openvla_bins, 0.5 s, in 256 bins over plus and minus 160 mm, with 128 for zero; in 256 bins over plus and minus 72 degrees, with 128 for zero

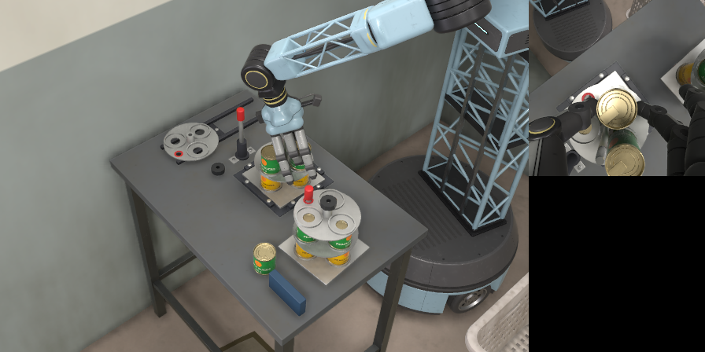R 91 -71 1721, 35 65 68, -1 72 -69, 49, tips 0 -37 176, 30 95 176, 0 35 178, -30 95 176. Base. Camera 1324, 0 -69 -72

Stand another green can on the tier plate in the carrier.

128 130 129 128 128 128 56 128 128 128 128 128 128 128 128 128 128 128 128 128 128 128
